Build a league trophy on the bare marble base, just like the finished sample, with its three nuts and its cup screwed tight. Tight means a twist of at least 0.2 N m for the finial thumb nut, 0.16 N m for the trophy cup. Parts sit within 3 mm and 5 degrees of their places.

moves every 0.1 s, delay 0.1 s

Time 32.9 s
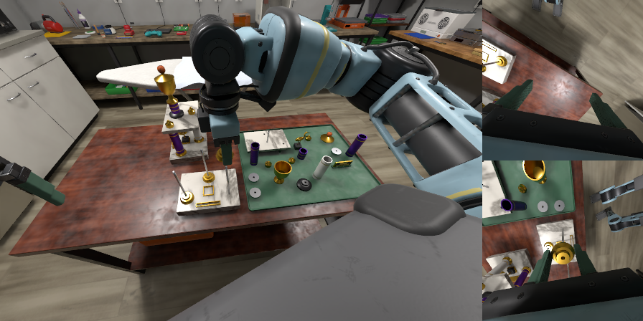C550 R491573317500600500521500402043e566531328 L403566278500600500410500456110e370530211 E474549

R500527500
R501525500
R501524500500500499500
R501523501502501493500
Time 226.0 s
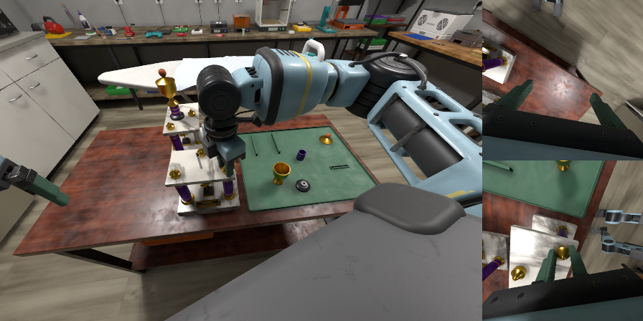C549 R490585317500600499542499409025e566533329 L403568278500600500410500456110e370531211 E474549

R501499501500554499500
R501498501500554499500
R500498501500554500500
R500498501500554500500e499493499
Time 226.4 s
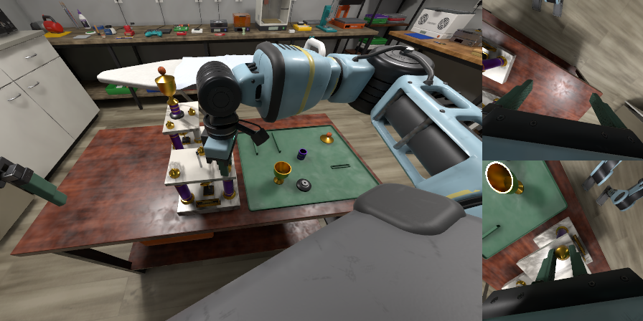C550 R490584317500600499463499407025e566530328 L403567278500600500410500456110e370531211 E474549

R500498501500550500500
R500498501500532500500
R501499500
hold
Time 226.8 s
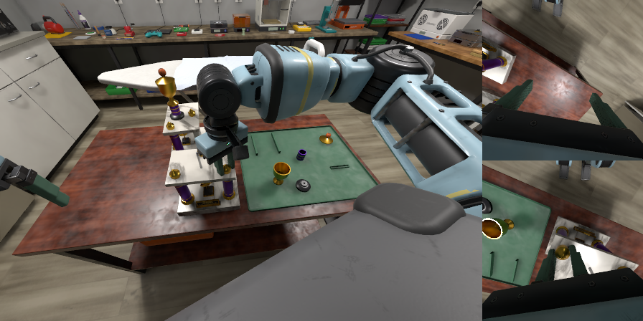C550 R490585317500600499424499435026e566530328 L403568278500600500410500456110e370531211 E474549

R501499500500501499500
hold
hold
R501499500500513500500
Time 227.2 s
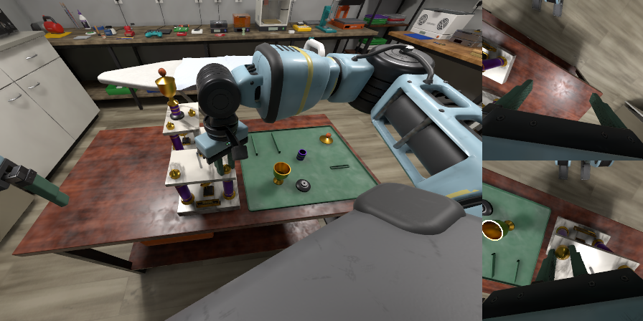C550 R490585317500600499424499435026e566530328 L403568278500600500410500456110e370531211 E474549

R501499500500526500500
R500499501500531500500
R500499501500532500500
R500500501500532499500e501495500
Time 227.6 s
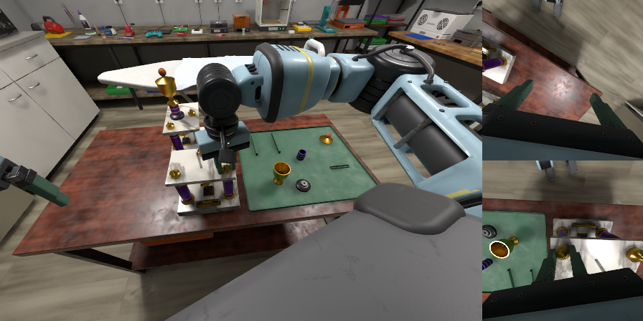C550 R490585317500600499404499472025e566530328 L403568278500600500410500456110e370531211 E474549

R501500500500532499500
R500500500501532500500
R500500500500530500500
R500500500500519500500
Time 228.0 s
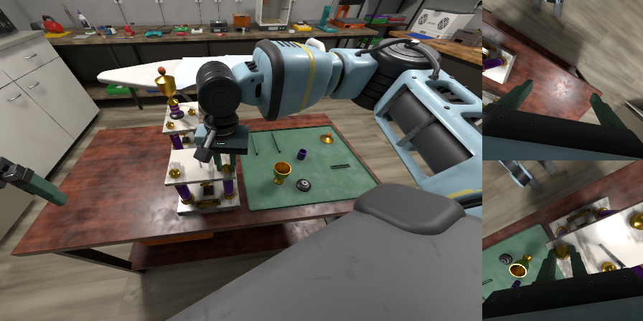C550 R490584317500600499401500517026e566527328 L403567278500600500410500456110e370531211 E474549

hold
R500500500500502500500
hold
R500500500500505500500
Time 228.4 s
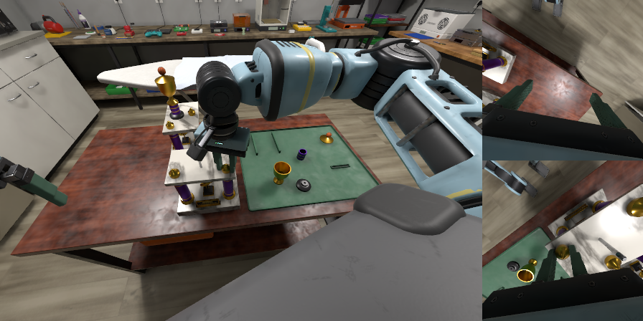C550 R490584317500600499403500523026e566527328 L403567278500600500410500456110e370531211 E474549

R500500500500524500500e499495499
R500500500500544500500
R500500500500554500500
R500500500500552500515e499497500
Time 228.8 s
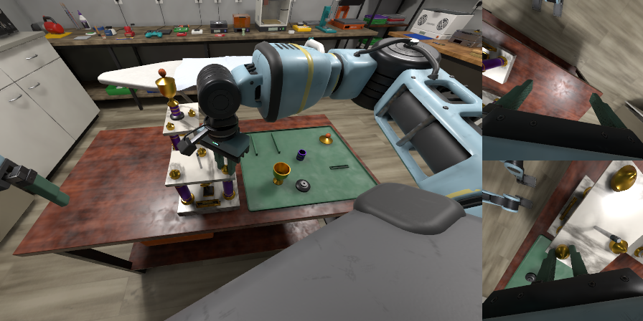C550 R490585317500600499429500570025e566527328 L403568278500600500410500456110e370531211 E474549

R499499500500533500500
R499500500500512500500
hold
R501498500500500500524
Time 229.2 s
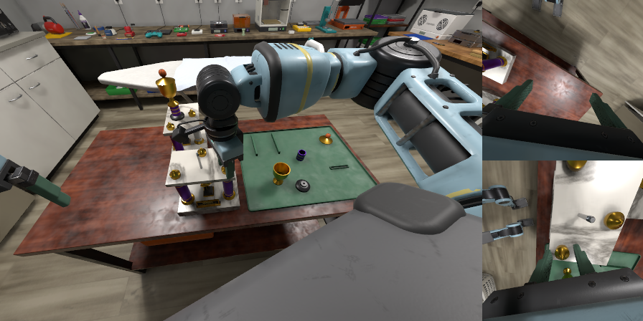C550 R490585317500600499452501588041e566527328 L403569278500600500410500456110e370531211 E474549

R502488500500499500500
R505479501500497500500
R515486503500491500500
R525497504500485500500
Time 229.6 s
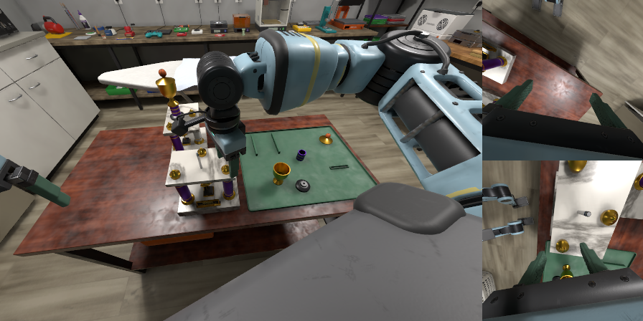C549 R493580318500600499447501585065e570525328 L403569278500600500410500456110e370531212 E474549

R529503505500482500500
R530504505500482500500e530502495
R529504505500482500500
R529503504500482500500
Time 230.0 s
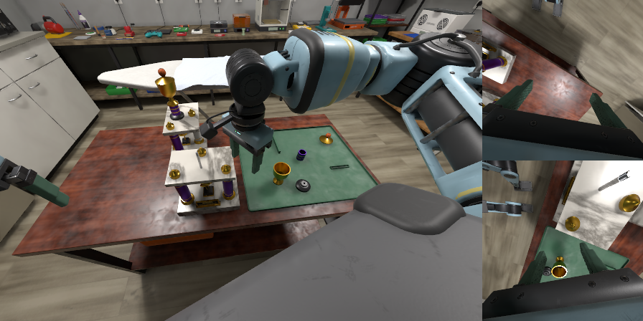C550 R506580320500600499426500567065e583525325 L403568278500600500410500456110e370531211 E474549

R529503505500482500500
R530504505500482499500
R529504505500482499500
R529504505500483500500
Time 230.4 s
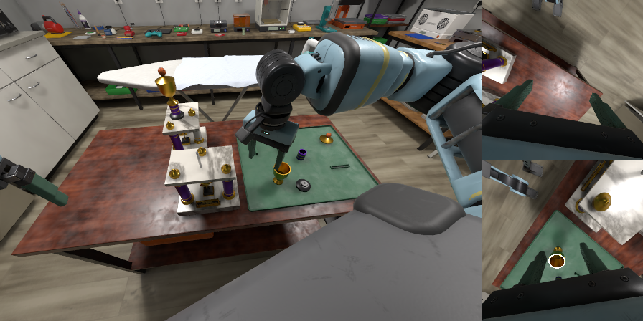C550 R519582322500600500410500544065e596528321 L403568278500600500410500456110e370531211 E474549

R529504505500483500500
R529504505500482499500
R529504504500482499500e525503485
R529504505500482500500e527502483
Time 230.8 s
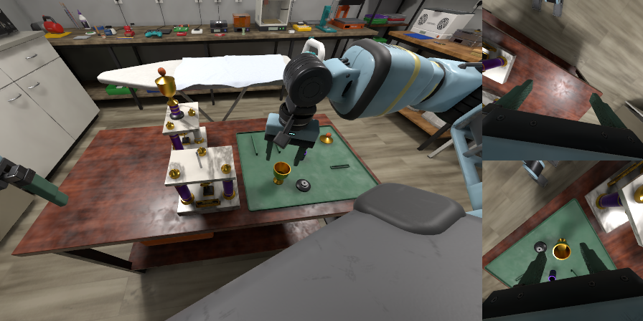C550 R532584324500600500402500518065e608531315 L403568278500600500410500456110e370531211 E474549

R530503505500482500500
R530504505500482500500
R529504505500483500500
R529504505500483499500
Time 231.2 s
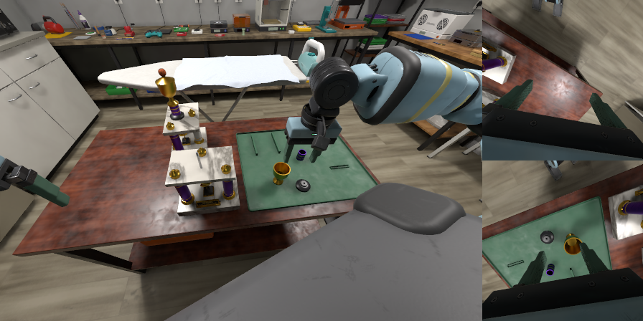C550 R545586326499600500400499491065e619534307 L403568278500600500410500456110e370531211 E474549

R527507504500482499500
R524513504500482500500
R518523503500482500500
R512531502500482500500
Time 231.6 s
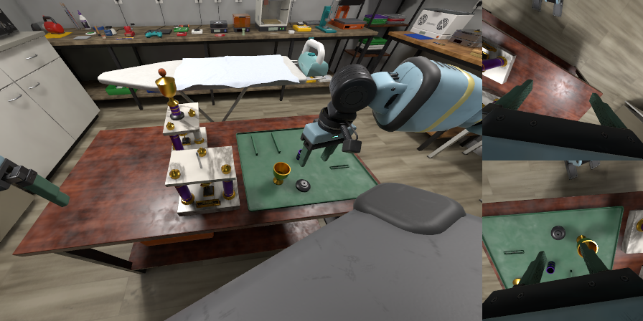C550 R555592328500600500406500465065e626537300 L403568278500600500410500456110e370531211 E474549

R506541501500483500500
R502547500501484500500
R500542500501489499500
R500532500
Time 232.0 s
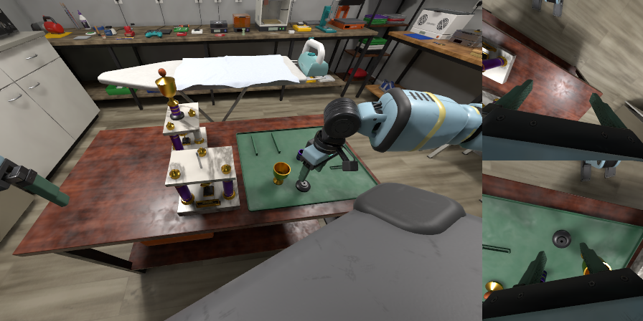C550 R556610328500600500417500445065e626541300 L403568278500600500410500456110e370531211 E474549

R500517500500499500500
R500506500
R500500500
hold
R500501500
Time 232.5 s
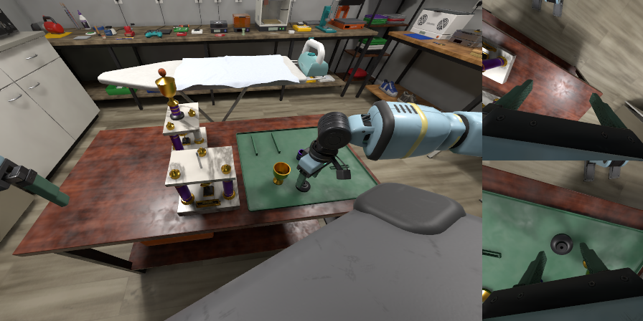C550 R556614328500600500417500444065e626542301 L403568278500600500410500456110e370531211 E474549

R501510502
R501520503e497501504
R500523502e496502505
R500521501501500501500e497503503
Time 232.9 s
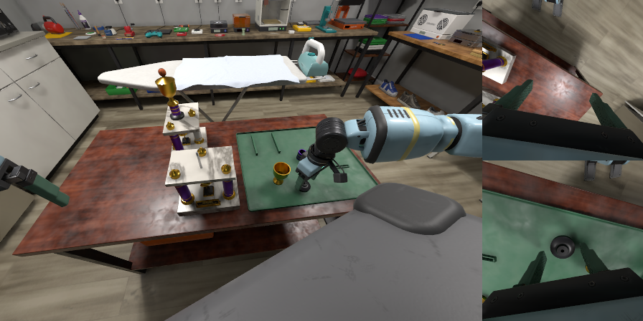C550 R557621329500600500417500444065e624543302 L403568278500600500410500456110e370531211 E474549

R500513500
hold
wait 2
R500500500500500500482
hold
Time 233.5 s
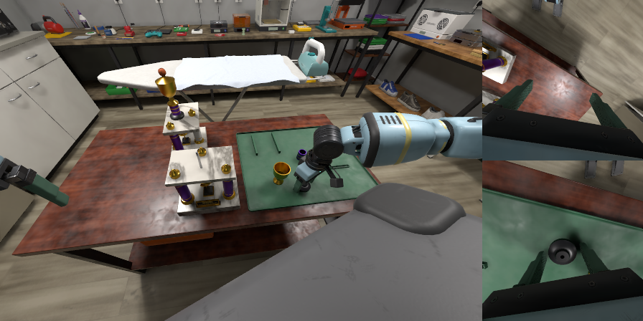C550 R557624329499600500417500444065e624543302 L403568278500600500410500456110e370531211 E474549

hold
hold
R500493500
R500481500
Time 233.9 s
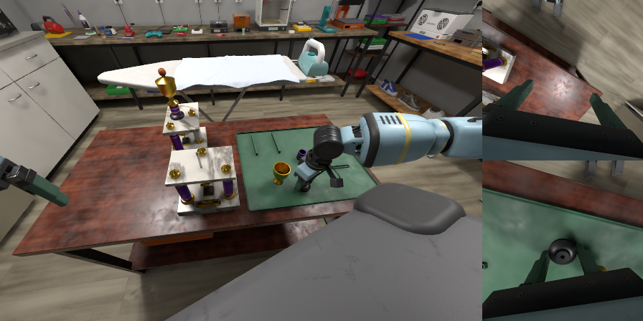C550 R557624329499600500417500444051e624543302 L403568278500600500410500456110e370531211 E474549

R499467500
R497457500
R490452499500499499500
R480455498499498499500
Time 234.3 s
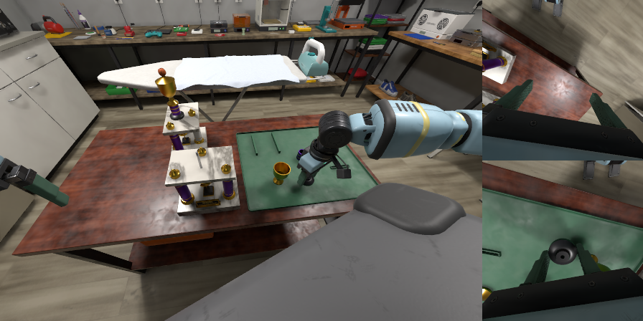C550 R555609329499600501417500444051e626540301 L403568278500600500410500456110e370531211 E474549

R470461496499497500500
R462469496500497500500e473486526
R456474495500496500500e465487529
R454477495500496500500e461488529
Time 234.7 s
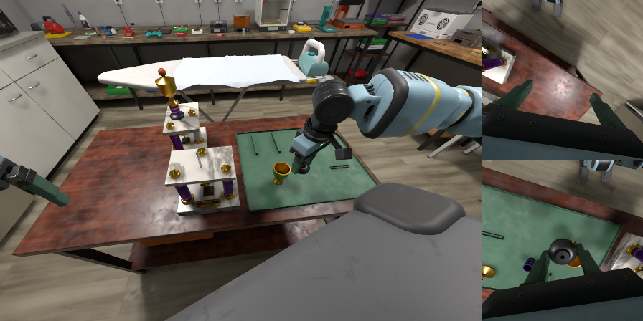C550 R542593327500600500420500440051e614534311 L403568278500600500410500456110e370531211 E474549

R453479494500496500500e458487527
R453479495500496500500
R453478495500495501500
R454479495500495501500
